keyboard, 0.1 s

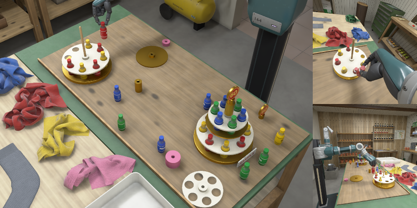R -240 984 1393, 0 94 -35, -100 1 1, 5, tips 15 32 124, 16 60 125, 6 44 66, -10 41 59, -22 41 53. Base. Camera 1193, 0 74 67, 100 0 0

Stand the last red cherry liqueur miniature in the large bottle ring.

> a23 s3 e3 x5
